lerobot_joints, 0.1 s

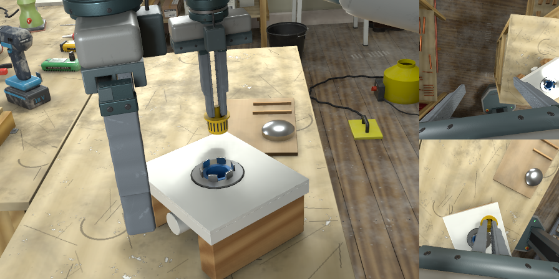R joints -47 133 37 109 -68 65 133, 562 -346 190, 0 -1 -100, -100 -3 0, 11. L joints 112 11 -98 62 -70 96 -129, 710 52 331, 0 0 -100, 0 -100 0, 128. Torso joints 735. Base. Camera 695 496 613, -12 -86 -50, -98 18 -8
{"right_j1.pos": -46.9, "right_j2.pos": 133.4, "right_j3.pos": 37.1, "right_j4.pos": 109.3, "right_j5.pos": -67.9, "right_j6.pos": 65.4, "right_j7.pos": 132.7, "right_grip.pos": 8, "left_j1.pos": 111.7, "left_j2.pos": 11.2, "left_j3.pos": -98.4, "left_j4.pos": 62.1, "left_j5.pos": -69.5, "left_j6.pos": 96.4, "left_j7.pos": -129.4, "left_grip.pos": 100, "t1.pos": 735.4, "forward.pos": 0.0, "left.pos": 0.0, "turn_left.pos": 0.0}

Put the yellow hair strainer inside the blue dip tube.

{"right_j1.pos": -49.3, "right_j2.pos": 140.5, "right_j3.pos": 40.4, "right_j4.pos": 108.3, "right_j5.pos": -65.1, "right_j6.pos": 63.1, "right_j7.pos": 137.6, "right_grip.pos": 6, "left_j1.pos": 111.7, "left_j2.pos": 11.2, "left_j3.pos": -98.4, "left_j4.pos": 62.2, "left_j5.pos": -69.5, "left_j6.pos": 96.4, "left_j7.pos": -129.4, "left_grip.pos": 100, "t1.pos": 735.1, "forward.pos": 0.1, "left.pos": 0.1, "turn_left.pos": 0.0}
